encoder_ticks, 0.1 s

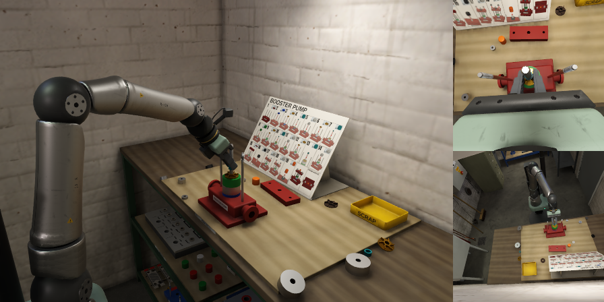R joints -49 8 -27 104 -16 37 32, 564 177 170, 58 0 -82, 1 -100 0, 18. Torso joints 322. Base. Camera 27 -688 597, 48 80 -35, 85 -52 -1
1493,2133,1739,3232,1871,2471,2415,18,322,0,0,2048

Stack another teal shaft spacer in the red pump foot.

1495,2141,1739,3250,1868,2447,2422,14,322,0,0,2048
